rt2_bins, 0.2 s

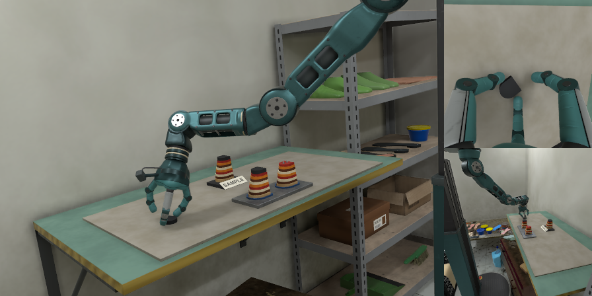R 534 359 32, 35 15 -93, 76 -62 19, 54, tips 0 -36 152, 31 18 152, -30 17 152. Base. Camera -428 905 409, 77 -61 -20, -64 -76 -11

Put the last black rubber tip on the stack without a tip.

0 127 128 125 128 128 128 170 128 129 128 128 128 129 129 128 128 128 128 128
